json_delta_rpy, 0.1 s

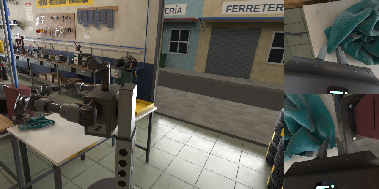R 743 -214 17, 13 27 -96, 90 -43 0, 28. L 726 2 25, 23 -26 -94, -74 -67 0, 30. Base. Camera -328 1151 757, 10 -95 -29, -99 -12 7

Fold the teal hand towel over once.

{"right": {"grip": 0.25}, "left": {"grip": 0.23}}
